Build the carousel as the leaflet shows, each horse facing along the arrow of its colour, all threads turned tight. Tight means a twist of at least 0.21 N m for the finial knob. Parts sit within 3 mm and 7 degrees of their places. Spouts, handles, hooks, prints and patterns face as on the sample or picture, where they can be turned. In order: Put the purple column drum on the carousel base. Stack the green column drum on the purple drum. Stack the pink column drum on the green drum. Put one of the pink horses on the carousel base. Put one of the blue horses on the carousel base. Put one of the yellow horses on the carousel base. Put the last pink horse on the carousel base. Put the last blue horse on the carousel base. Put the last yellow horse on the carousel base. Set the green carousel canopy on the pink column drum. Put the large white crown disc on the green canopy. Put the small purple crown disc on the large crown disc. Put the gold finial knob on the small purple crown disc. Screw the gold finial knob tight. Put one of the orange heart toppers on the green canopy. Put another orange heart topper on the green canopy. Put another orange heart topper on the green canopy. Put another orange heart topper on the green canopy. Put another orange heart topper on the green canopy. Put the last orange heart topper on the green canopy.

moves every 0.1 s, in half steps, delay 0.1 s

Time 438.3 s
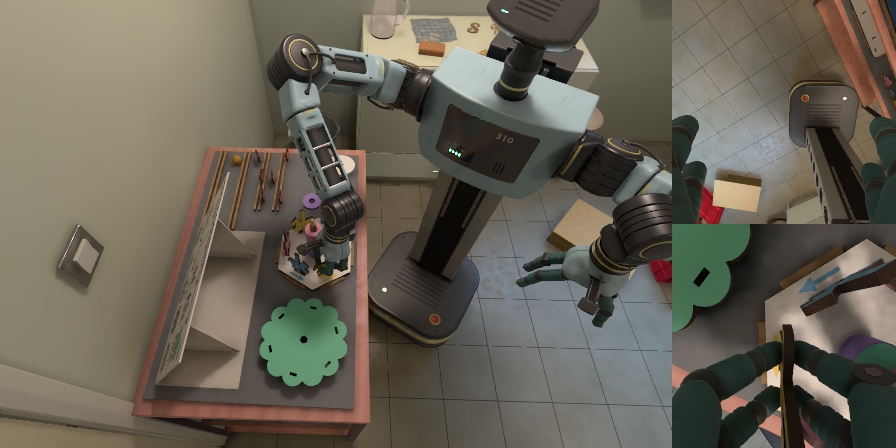C558 R494709350484598492454500589000t518494630i519510630m481508630r481492630e479613414 L601654309500600500416500555112t519566631i519434631m481434631r481566631e672628314

hold
hold
R497500503t500520488i500466476
hold
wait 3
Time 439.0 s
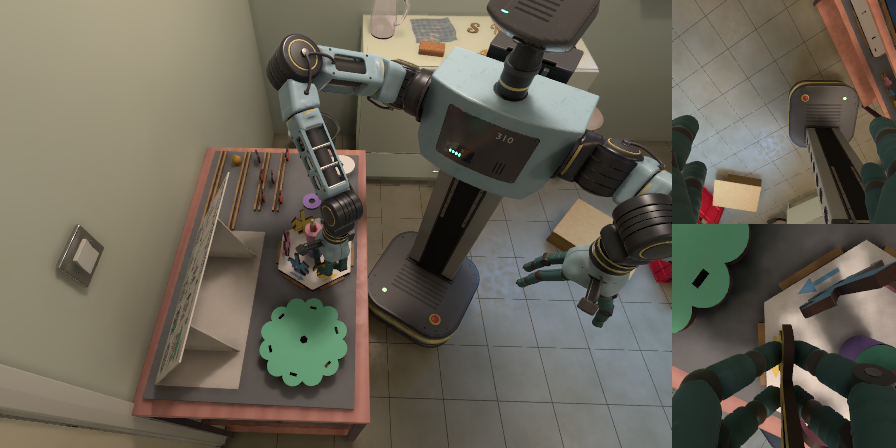C558 R494709350484598492454500589000t518494630i519509630m481508630r481492630e479613414 L601654309500600500416500555112t519566631i519434631m481434631r481566631e672628314

R503502503501498501500
R506506503507496504500
R506510503511494506500
R506510503511494506500
R503508503
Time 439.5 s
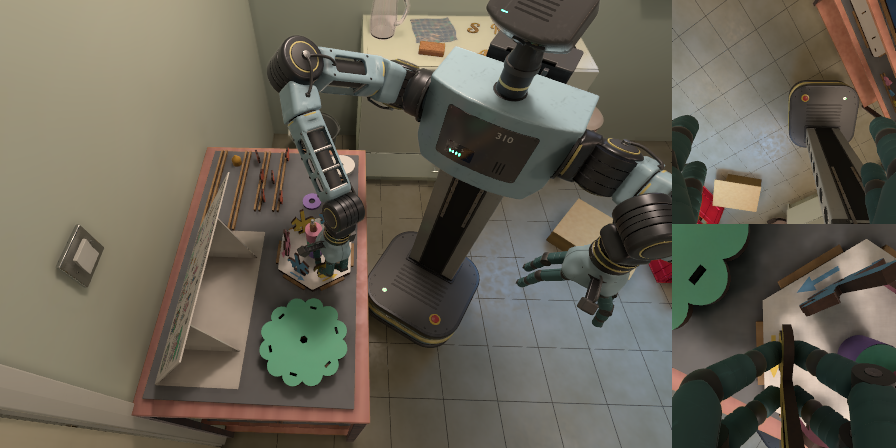C558 R494710350483598495453496588000t518494630i519509630m481508630r481492630e480613412 L601654309500600500416500555112t519566631i519434631m481434631r481566631e672628314

R504506504e499510493
R506504509e494512500
R508504511e493512504
R508504514e493510504
